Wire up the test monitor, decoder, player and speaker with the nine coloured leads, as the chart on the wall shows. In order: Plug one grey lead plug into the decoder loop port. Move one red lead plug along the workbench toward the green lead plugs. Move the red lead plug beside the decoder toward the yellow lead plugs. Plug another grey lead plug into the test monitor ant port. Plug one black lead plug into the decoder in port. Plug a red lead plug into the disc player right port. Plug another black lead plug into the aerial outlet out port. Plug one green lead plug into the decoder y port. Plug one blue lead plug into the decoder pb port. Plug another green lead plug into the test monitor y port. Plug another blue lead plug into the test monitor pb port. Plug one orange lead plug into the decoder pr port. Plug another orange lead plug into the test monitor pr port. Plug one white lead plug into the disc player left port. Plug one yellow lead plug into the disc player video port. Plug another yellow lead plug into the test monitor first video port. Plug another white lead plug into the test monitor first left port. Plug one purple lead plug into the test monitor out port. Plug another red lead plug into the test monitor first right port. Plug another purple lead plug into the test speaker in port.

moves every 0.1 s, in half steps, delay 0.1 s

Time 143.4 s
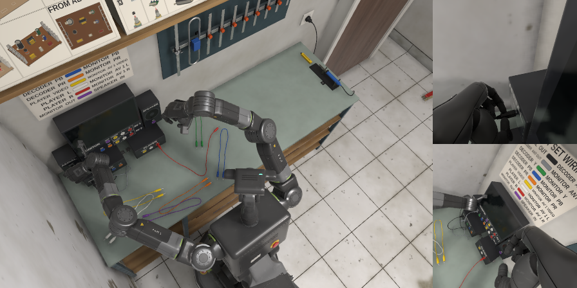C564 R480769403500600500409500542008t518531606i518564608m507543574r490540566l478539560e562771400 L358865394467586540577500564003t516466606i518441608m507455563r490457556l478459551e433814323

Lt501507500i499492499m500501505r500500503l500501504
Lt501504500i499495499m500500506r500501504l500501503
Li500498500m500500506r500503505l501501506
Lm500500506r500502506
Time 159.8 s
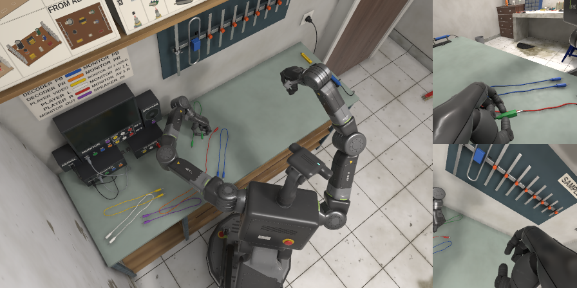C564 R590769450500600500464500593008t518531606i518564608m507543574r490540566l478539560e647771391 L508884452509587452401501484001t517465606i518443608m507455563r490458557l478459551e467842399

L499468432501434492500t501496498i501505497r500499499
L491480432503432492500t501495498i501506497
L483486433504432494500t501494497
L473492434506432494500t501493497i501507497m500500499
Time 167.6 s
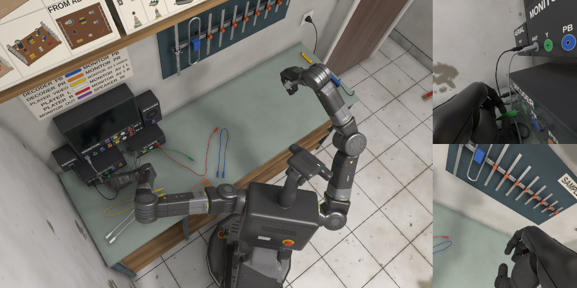C564 R590769449500600500464500593008t518531606i518564608m507543574r490540566l478539560e647771391 L393893392441579520574542552001t518465606i519444608m507455563r490457557l478459551e453818337

hold
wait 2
L498500500502496502500
L494502502502494502500
L494502504
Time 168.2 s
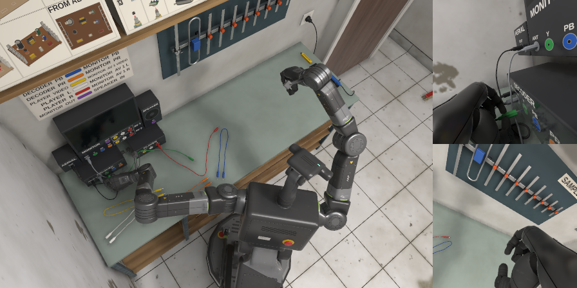C564 R590769449500600500464500593008t518531606i518564608m507543574r490540566l478539560e647771391 L393893392441578519574542553001t518465606i519444608m507455563r490457557l478459551e453818337

L494498506
L497496508
L498494506
hold
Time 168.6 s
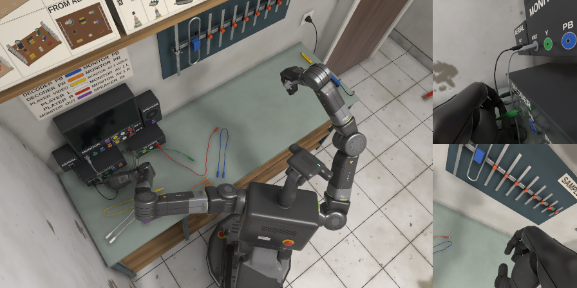C564 R590769449500600500464500593008t518531606i518564608m507543574r490540566l478539560e647771391 L392894394440578519572542554001t518465606i519444608m507455563r490457557l478459551e453819339

L500496502t500496499i501505497
Lt500495498i501506496r499500499
Lt500494498i501507496
L500498500t501493497i502508496m500500499
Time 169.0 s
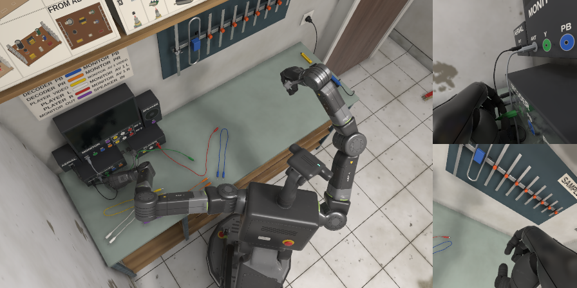C564 R590769449500600500464500593008t518531606i518564608m507543574r490540566l478539560e647771391 L391894394440578519572542554001t517465606i519444608m507455563r490457557l478459551e453819339

L498498502t502487494i503513492m499500500
L496496506t502481489i504518487m500500501r500500501
L495496510t503479488i504519486
L495496516t503479487i504520485m500499500r500500499
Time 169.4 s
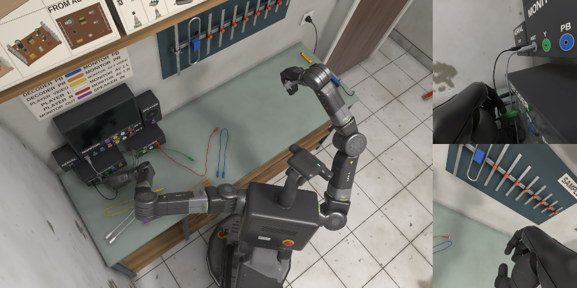C564 R590769449500600500464500593008t518531606i518564608m507543574r490540566l478539560e647771391 L391894394440578519572542554000t517465606i518444608m506455563r489457556l478459551e453819339

L495496518i505520485m500500499
L493496521
L494498523
L494498523
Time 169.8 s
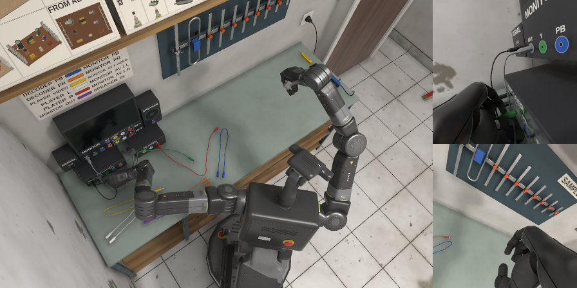C564 R590769449500600500464500593008t518531606i518564608m507543574r490540566l478539560e647771391 L390893396440578518572543555000t515464606i518443608m507455563r490457556l478459551e452820341

L494498523
hold
hold
L500496506
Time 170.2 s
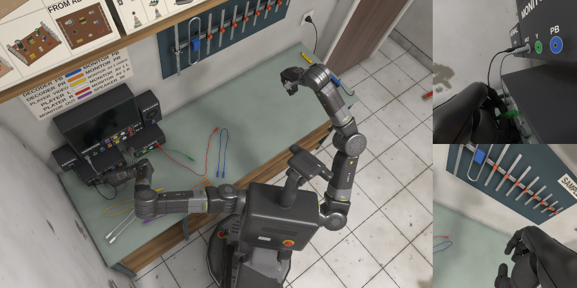C564 R590769449500600500464500593008t518531606i518564608m507543574r490540566l478539560e647771391 L390893397440578518572543555000t514464605i518443608m507455563r490457556l478459551e452821342

L502496498500500500500
R502500502 L502496496
Lt505485491i504516489
L504496500t501494497i501506497
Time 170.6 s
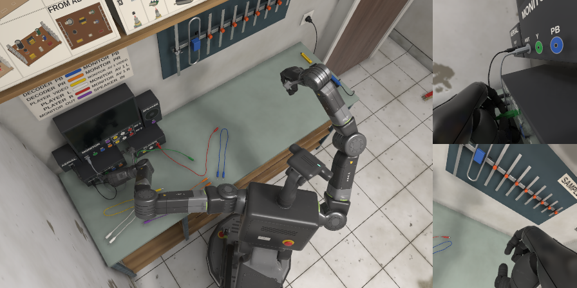C564 R590769449500600500464500593008t518531606i518564608m507543574r490540566l478539560e647771391 L390893397440578518572543555000t515464605i518443608m507455563r490457556l478459551e452820342

Lt500501500i500499500
hold
Lt500502500i500498500
L500498498t500503501i500498500
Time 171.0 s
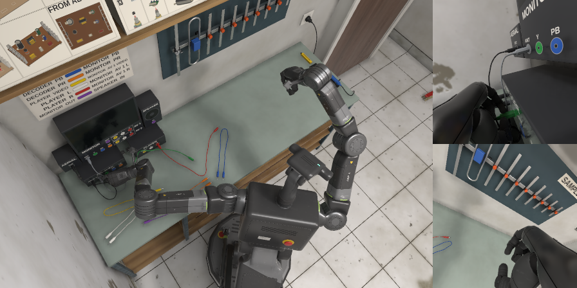C564 R590769449500600500464500593008t518531606i518564608m507543574r490540566l478539560e647771391 L390893397440578518572543555002t515465606i518442609m507455563r490457556l478459551e452820341

Lt500507500i499493499m500500502r500501501l500501501
Lt501507501i499492499m500501506r500503503l500501504
Lt502503500i499495499r500502506l500501503
Lm500500506r500501504l501501506
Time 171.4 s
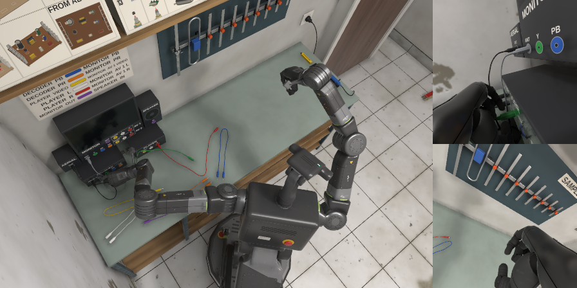C564 R590769450500600500464500593008t518531606i518564608m507543574r490540566l478539560e647771391 L390893397440578518572543555012t515472606i517434608m507456567r490459558l478460553e452820341

Lt502499500m500500506r500500503l501501504
Lt501500500r500500502l501501504
Lr500500502
Lr500500502
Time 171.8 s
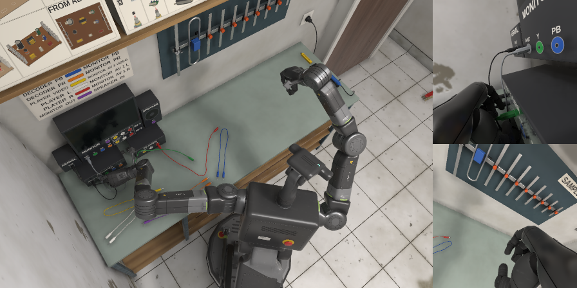C564 R590769449500600500464500593008t518531606i518564608m507543574r490540566l478539560e647771391 L390893397440578518572543555011t517472606i517434608m507456574r490460563l479461559e452820341

Lr500500502
Lr500500502
L506490500
L514474499
L527460490
L542454471
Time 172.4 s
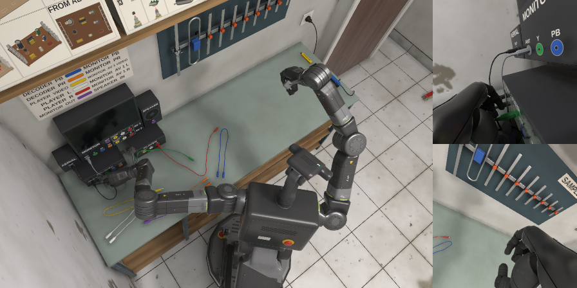C564 R590769450500600500464500593008t518531606i518564608m507543574r490540566l478539560e647771391 L391892397440578518572543555012t517472606i517434608m507456574r490460566l479461559e452820340

L562452465500508500500t499506500i499494500e519474434
L583452482502526498500t499512501i499489500e527466426
L596460521502546496500t498513505i498485506
L595476565504560494500t498515513i498484515
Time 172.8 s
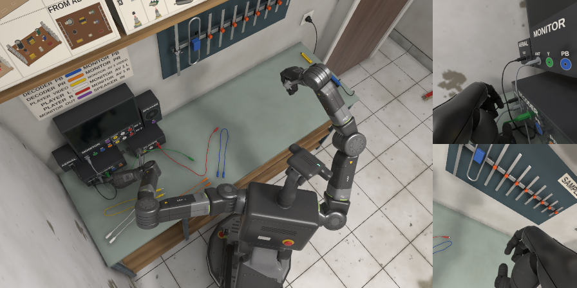C564 R590769450500600500464500593008t518531606i518564608m507543574r490540566l478539560e647772391 L402883392442578522576542550020t516477606i517428608m507456574r490460566l479461559e456814329

L593490597503568492500t499514516i499488515
L596496607501570492500t500510511
L598494605501570492500
L600494605501570492500
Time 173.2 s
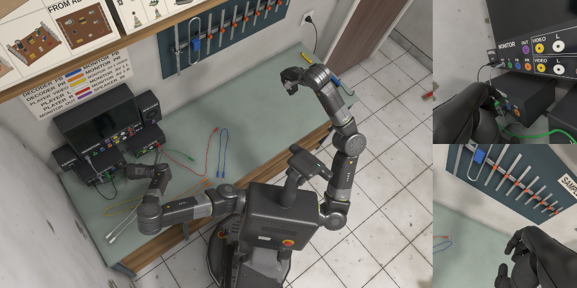C564 R590769449500600500464500593008t518531606i518564608m507543574r490540566l478539560e646771391 L421880409460580544591538515047t515495623i515411624m507456574r490460566l479461559e458811325

L606494598499570492500
L615494586497570492500
L624496573497572492500
L629496563497572492500
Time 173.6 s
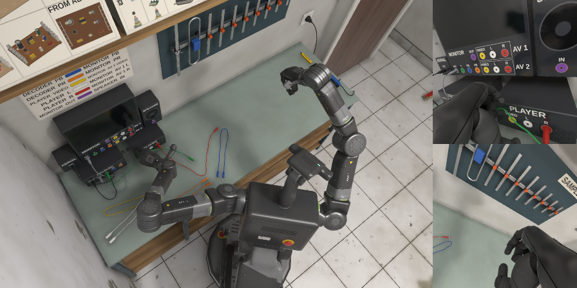C564 R590769449500600500464500593008t518531606i518564608m507543574r490540566l478539560e646771391 L442880428488582556590533472047t515496624i515411624m507456574r490460566l479461559e457810327

L633494558497572492500
L635494556495570492500
L638494546494574494500
L638496526494574494500
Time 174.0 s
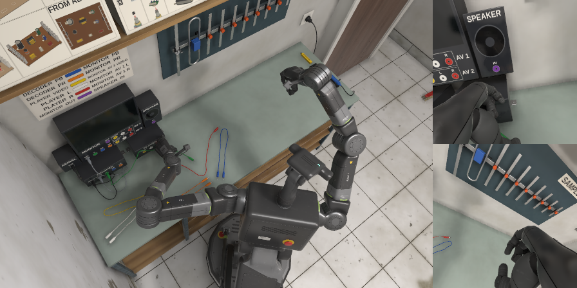C564 R590769449500600500464500593008t518531606i518564608m507543574r490540566l478539560e646771391 L468879440518583552568528432047t515496624i515411624m507456574r490460566l479461559e456810332

L641494510494578494500
L642494502492578495500
L638494496492578497500
L632494490492578499500
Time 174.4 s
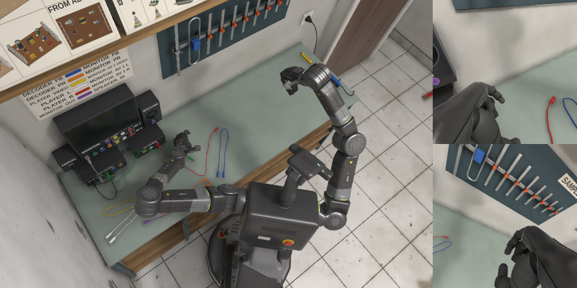C564 R590769449500600500464500593008t518531606i518564608m507543574r490540566l478539560e646771391 L500878443544585529521521405047t515496624i515411624m507456574r490460566l479461559e456803346

L621494479490578499500
L612494466490580499500
L601494458490578501500e524468584
L599494455492580503500e524480586
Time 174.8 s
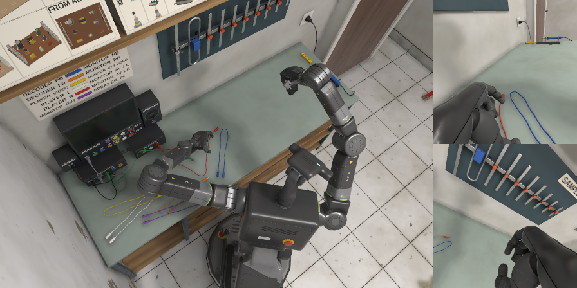C564 R590769450500600500464500593008t518531606i518564608m507543574r490540566l478539560e646771391 L520878438551586501477515404047t515496624i515411624m507456574r490460566l479461559e459795360

L589494453492578503500
L575496450492578505500
L556498450494576504500
L542502449494578506500
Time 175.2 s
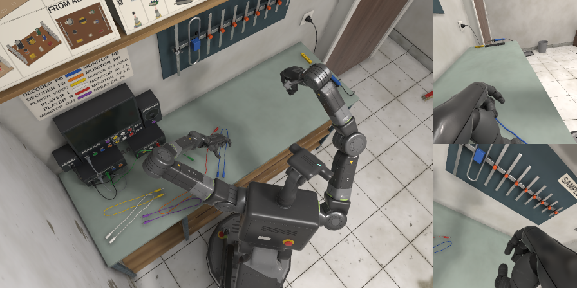C564 R590769450500600500464500593008t518531606i518564608m507543574r490540566l478539560e647771391 L537877428541586472431509428047t515496624i515411624m507456574r490460566l479461559e465791376

L531506454494576506500
L519512458496574506500
L511522465498570506500
L504534474498562506500
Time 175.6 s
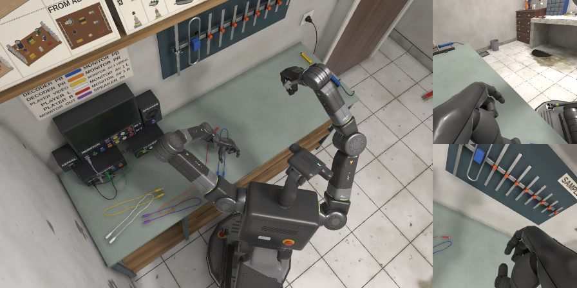C564 R590769450500600500464500593008t518531606i518564608m507543574r490540566l478539560e647771391 L543880417514587452403503477047t515496624i515411624m507456574r490460566l479461559e476790395

L501542482498548506500
L497548488500530504500
L498538494500516502500
L500520496
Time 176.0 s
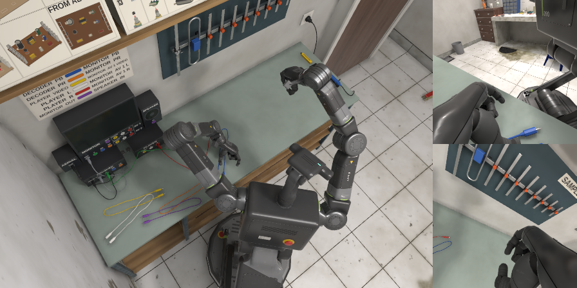C564 R590769450500600500464500593008t518531606i518564608m507543574r490540566l478539560e647771391 L542887414497586450400500505047t515496624i515411624m507456574r490460566l479461559e482792403

hold
L502498498
hold
L502498496500500498500
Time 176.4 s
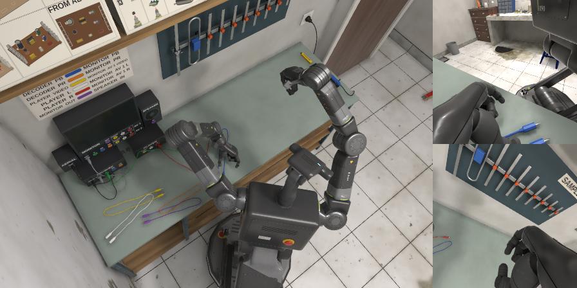C564 R590769449500600500464500593008t518531606i518564608m507543574r490540566l478539560e647771391 L542890414495586450400499508047t515496624i515411624m507456574r490460566l479461559e483794406

L500500478501500490500
L501504460501502480500
L500508450500502476500
L501512456499502480500
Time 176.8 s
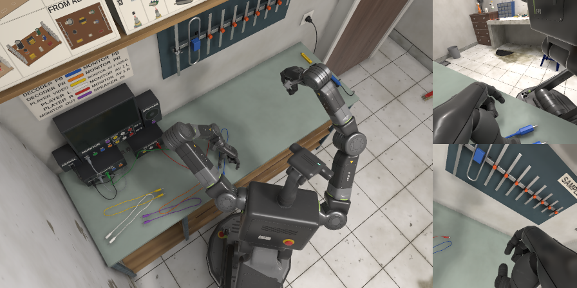C564 R590769450500600500464500593008t518531606i518564608m507543574r490540566l478539560e647771391 L542890411501587450401506509047t515496624i515411624m507456574r490460566l479461559e479796403

L500518470499500488500
L497522486500500494500
L486516497
L476506502
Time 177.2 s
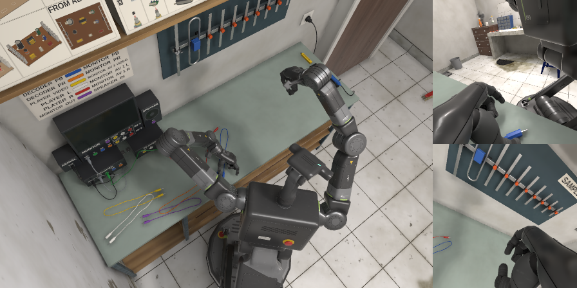C564 R590769450500600500464500593008t518531606i518564608m507543574r490540566l478539560e647771391 L542894404509586450402516510047t515496624i515411624m507456574r490460566l479461559e474802401

L468500502t499500500
L470498500t500499498i500502496
L480500501500500504500t500495492i500508487
L494502500500500506500t501489484i501511484
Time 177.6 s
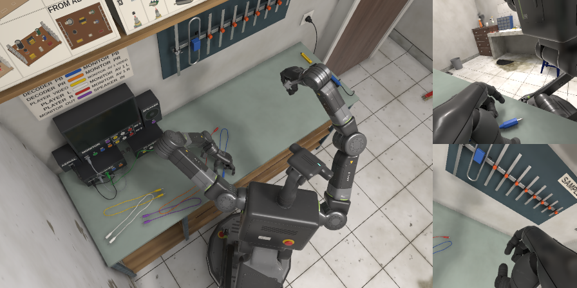C564 R590769449500600500464500593008t518531606i518564608m507543574r490540566l478539560e647771391 L536895405509586450402516509046t515495623i515412624m507456574r490460566l479461559e471803398

L502504500501500508500t501489485i501510488
L504504498501500508500t501489491i502510495
L504504498500500506500t501490497i501510499
L502504498500500506500t501488499i501510500
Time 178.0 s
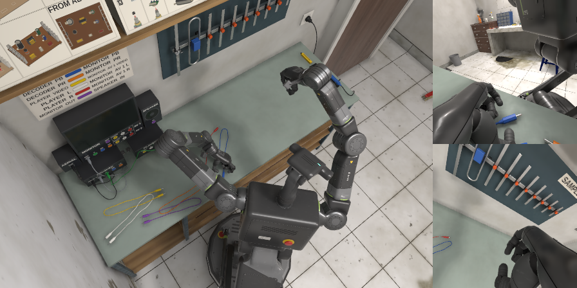C564 R590769450500600500464500593008t518531606i518564608m507543574r490540566l478539560e647771391 L536896405506586450401512509026t516482607i516426608m507456574r490460566l479461559e473802399

L502504498500500506500i501505500
L502504498501500508500i500504500
L504504498501500508500t499506500
L504504498500500506500t500503499i501506498m500500499r500500499l500500499
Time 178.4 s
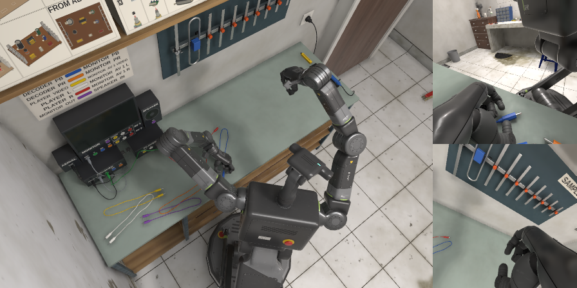C564 R590769450500600500464500593008t518531606i518564608m507543574r490540566l478539560e647771391 L536898405502586450401508509010t517470606i518435608m507456574r490460566l479461559e475801401

L504504498500500506500t500499500i500501500m500500501r500500501l500500501
L502504498500500506500t501497500i500499500r500500501
L502504498503500508500t500497501l500500501
L502504498502500506500t500498500
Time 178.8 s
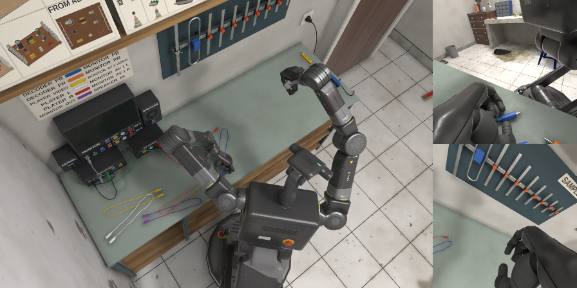C564 R590769450500600500464500593008t518531606i518564608m507543574r490540566l478539560e647771391 L536899405498587450401503509010t517472606i518438607m507456574r490460566l478461560e477799403

L502506498500500504500
L502508498
L502508498
L502506498
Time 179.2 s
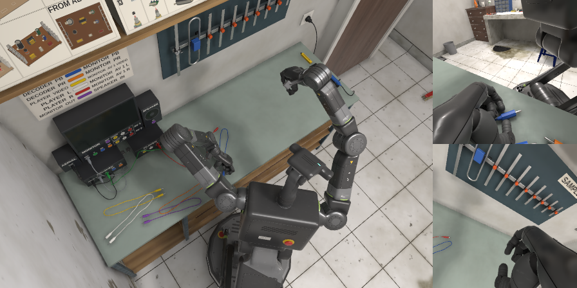C564 R590769450500600500464500593008t518531606i518564608m507543574r490540566l478539560e647771391 L536900405496587450400500509008t517470606i518437607m507456575r490460566l478461560e478799404

L502504498
hold
L502502498
Lt500498501i500502501
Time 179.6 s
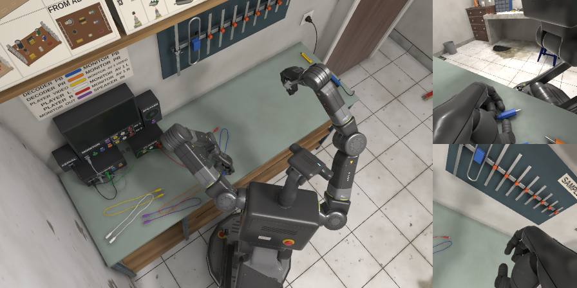C564 R590769449500600500464500593008t518531606i518564608m507543574r490540566l478539560e647771391 L536901405496587450400500509008t518470606i518437607m507456575r490460566l478461560e479800405

Lt499496501i500504501
hold
L500502498t499496500i500505500
Li500505500
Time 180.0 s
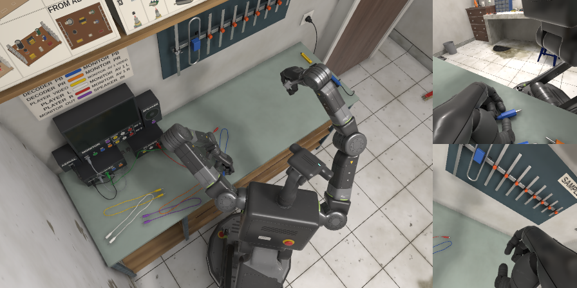C564 R590769450500600500464500593008t518531606i518564608m507543574r490540566l478539560e647771391 L536901405496587450400500509004t518467606i518440608m507456575r490460566l478461560e479800405

hold
Lt499500499i500502499m500500499r500500499l501500499
Lt500496497i501505497m500500497r500500497l501500497
Lt500493496i501507496
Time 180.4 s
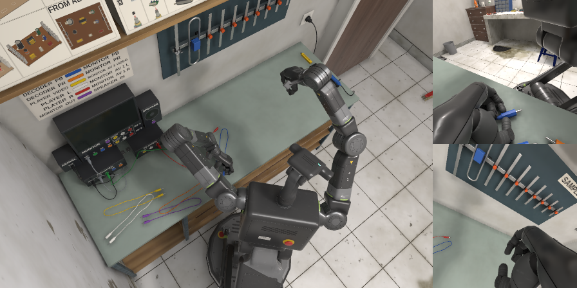C564 R590769450500600500464500593008t518531606i518564608m507543574r490540566l478539560e647771391 L536901405496587450400500509001t518466606i518442608m507456574r490460566l478461560e479800405

L500496500m500500497r500500497l501500497
L500488502t500492497i501508497m500500497r500500497l501499497
L500478504t500493497i501507497m500500497
L502468506t501496499i501504499m500500497r500500497l500500498e495486486
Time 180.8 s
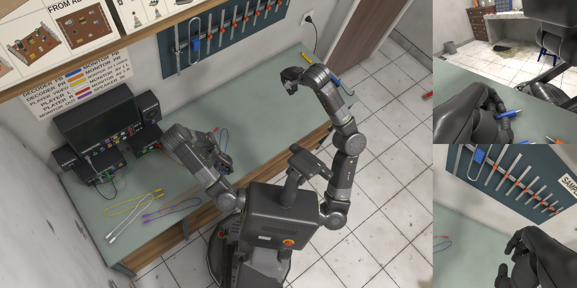C564 R590769450500600500464500593008t518531606i518564608m507543574r490540566l478539560e647771391 L536901405496587450400500509000t518465605i519444607m507456571r490460562l479461556e479800405

L503460510t500497499i500503499m500500497r500499497l500500498
L503456512m500500497l500500498
L503460510m500500497r500499498l500499498
L502470506m500500497r500499498
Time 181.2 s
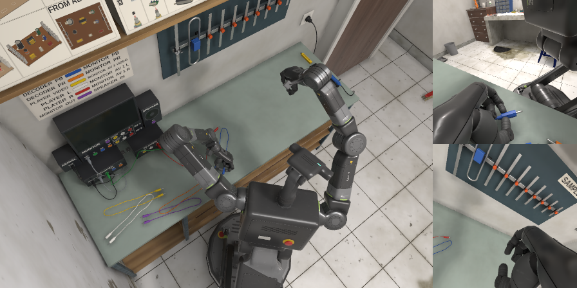C564 R590769450500600500464500593008t518531606i518564608m507543574r490540566l478539560e646771391 L536894408496587451400500509001t518465606i518443608m507456567r490460559l479460553e478796402

L502482502
hold
Lt501496498m500499500r499498499l500499499
hold
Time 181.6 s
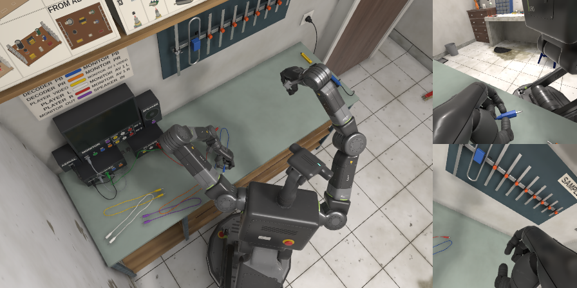C564 R590769450500600500464500593008t518531606i518564608m507543574r490540566l478539560e646771391 L536890409496587450400500509001t518465606i518443608m507456564r490459557l479460552e478794400

hold
L486484503500490500500
L469468510500478500500
L447446520502464500500
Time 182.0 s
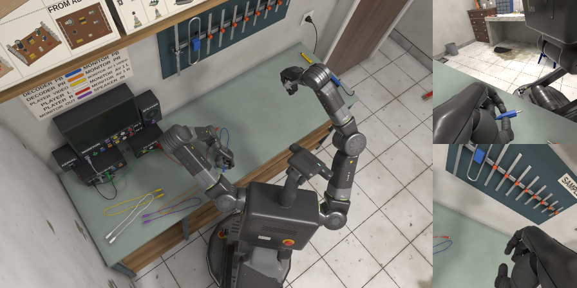C564 R590769450500600500464500593008t518531606i518564608m507543574r490540566l478539560e646771391 L536890409496587450400500508001t518465606i518443608m507455564r490457556l478459551e478794399

L429434519500458500500
L412432504500470498500i501504497m500500499
L402444479500492496500t501495498i501505497
L406468449500524494500t501494497i501506496
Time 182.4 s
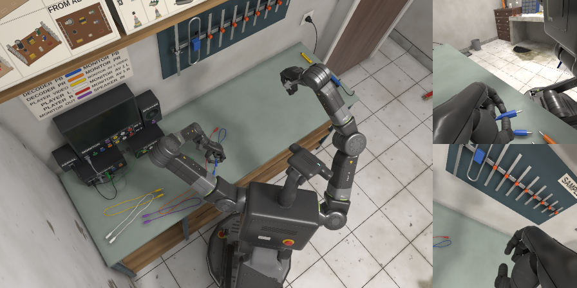C564 R590769449500600500464500593008t518531606i518564608m507543574r490540566l478539560e647771391 L523879412509587451401502484001t518465606i519443608m507455564r490457556l478459551e469789381

L412488426499550492500t501493497i501507497
L418500416497566492500t501492496i502507496
L418504416497570492500t501491496i502508496
L414506420495572492500t501490496i502509496
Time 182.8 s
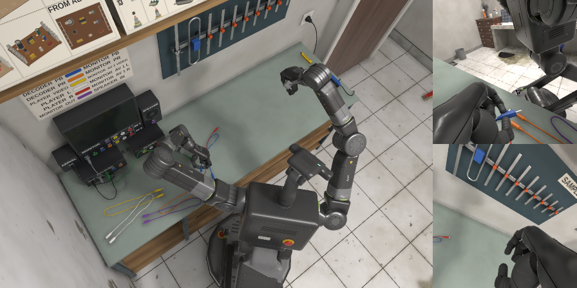C564 R590769450500600500464500593008t518531606i518564608m507543574r490540566l478539560e647771391 L505875400502587450401507509001t518465606i519444607m507455563r490457556l478459551e465789372

L410506424495572490500i501509495
L405506431493570492500
L401506433493570492500
L398504443492572495500
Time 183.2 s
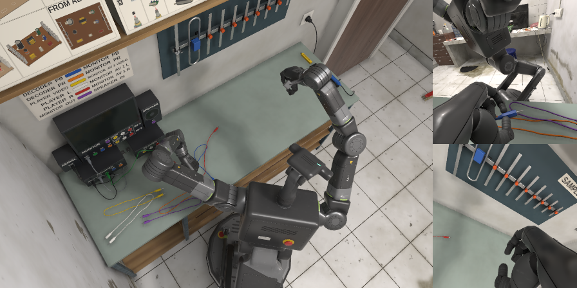C564 R590769450500600500464500593008t518531606i518564608m507543574r490540566l478539560e647771391 L487877386485586452415514552000t518465606i520444608m507455563r490457556l478459551e464790369

L392504452492572495500
L391504460490572497500
L389504466490572497500
L392504476490570497500
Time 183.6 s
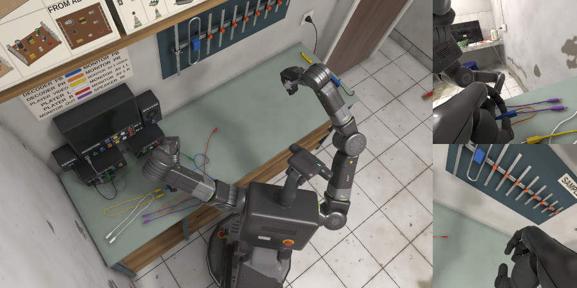C564 R590769450500600500464500593008t518531606i518564608m507543574r490540566l478539560e647771391 L466879377468585459448520583000t518465606i520444608m507455563r490457556l478459551e465788368

L393504484490570499500
L393504492488572501500
L396504500488572503500
L396506510488572503500
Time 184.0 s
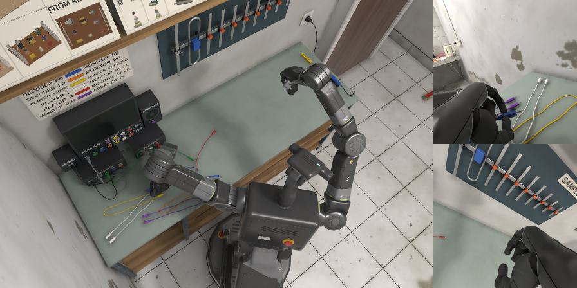C564 R590769450500600500464500593008t518531606i518564608m507543574r490540566l478539560e647771391 L444880374453584472490527596000t518465606i520444608m507455563r490457556l478459551e466786368

L401508519490570503500
L408510529490570505500
L412510535490570505500
L423512540490564507500
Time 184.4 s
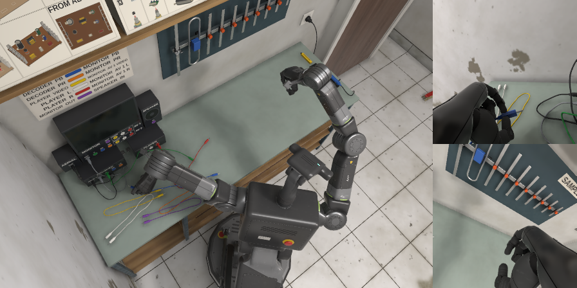C564 R590769450500600500464500593008t518531606i518564608m507543574r490540566l478539560e647771391 L424882378443582490533533588000t518465606i520444608m507455563r490457556l478459551e467785369

L435514541492556507500
L449518542494548504500
L457520541496542504500
L461522543496536504500
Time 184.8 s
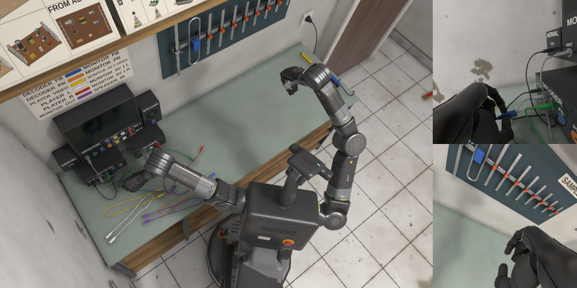C564 R590769450500600500464500593008t518531606i518564608m507543574r490540566l478539560e647771391 L411886386440580508562539568000t518465606i520444608m507455563r490457556l478459551e466788372

L463526541498530504500
L469528538498520504500
L476526532500512502500
L487516519500506502500
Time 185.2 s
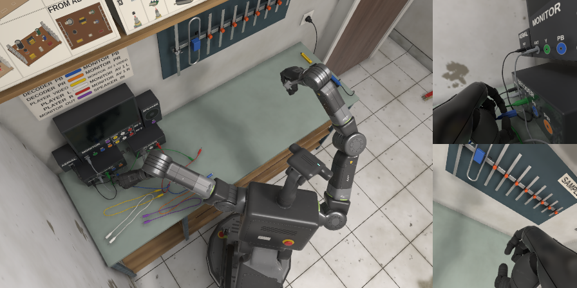C564 R590769450500600500464500593008t518531606i518564608m507543574r490540566l478539560e647771391 L403892396441579519573542554000t518465606i520444608m507455563r490457556l478459551e462796373

Lt501494497i500507496r500500499
Lt501496498i499504497
hold
Li501504498r500500501
